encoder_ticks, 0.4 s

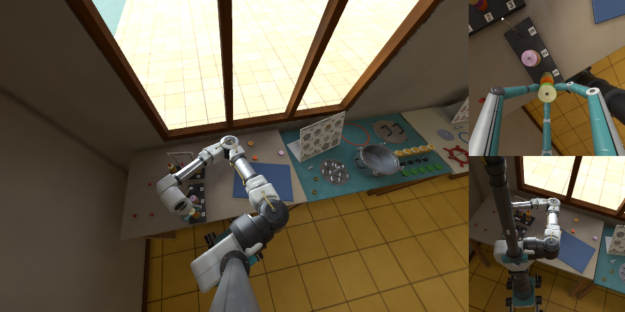R joints 80 13 -84 116 -98 98 97, 293 80 161, 0 0 -100, -100 -9 0, 36, tips 0 -23 199, 21 13 199, -21 12 199. Torso joints 447. Base. Camera 35 -40 1094, 40 -26 -88, -55 -83 0
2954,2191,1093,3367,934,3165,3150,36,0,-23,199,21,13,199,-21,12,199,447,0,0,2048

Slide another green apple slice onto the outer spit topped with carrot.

2945,2193,1084,3368,921,3157,3149,21,0,-14,196,8,5,195,-7,5,195,447,0,0,2048
